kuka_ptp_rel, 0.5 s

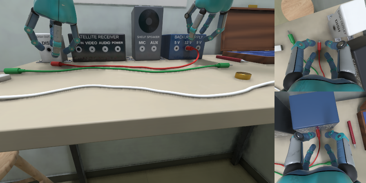R joints 128 64 -109 112 -103 60 39, 579 -210 85, 59 -4 -81, -62 -67 -42, 39, tips 0 -26 123, 25 0 123, 0 27 123, -27 0 123. L joints 139 40 -126 99 -72 70 100, 526 192 49, 23 40 -89, 81 43 40, 38, tips 0 26 123, 26 0 123, 0 -26 123, -26 0 123. Torso joints 211. Base. Head -3 23. Camera 174 -5 70, 92 -5 -39, -5 -100 0

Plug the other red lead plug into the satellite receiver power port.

R: PTP_REL {A1 7.30, A2 -4.71, A3 0.26, A4 -1.57, A5 11.66, A6 16.85, A7 21.34}
R: GRIP(38.7)
L: PTP_REL {A1 -0.37, A2 -0.22, A3 -0.12, A4 0.58, A5 -0.82, A6 -0.78, A7 0.27}
L: GRIP(38.1)
